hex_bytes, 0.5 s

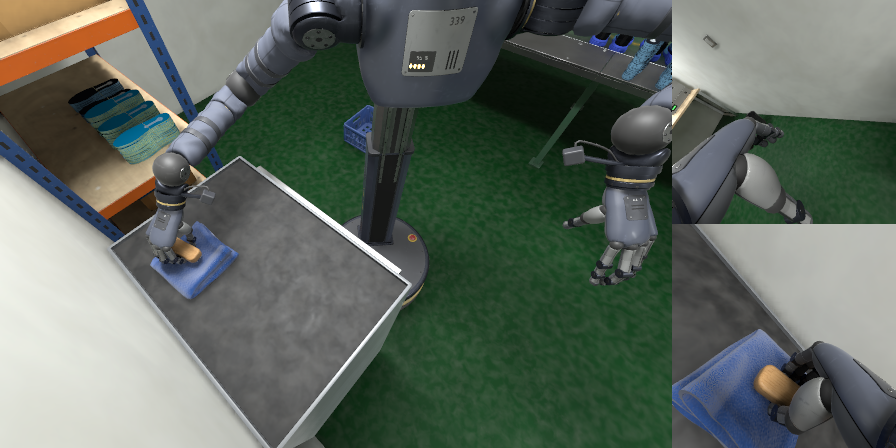R -402 687 362, 1 100 0, -41 0 -91, 29, tips 15 24 124, 21 67 126, 4 67 126, -13 67 122, -28 66 109. L 453 526 269, 0 100 0, -6 0 100, 96, tips 15 12 123, 21 -106 124, 4 -106 125, -13 -107 122, -28 -104 102. Camera 727, -2 84 54, 100 3 0

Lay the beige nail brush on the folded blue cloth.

80080879680080080089E8116E182A8018DF81E7FE8B58107FE8988037FE8AF804800800800800800800000800800800800800800800800800800800800800800800
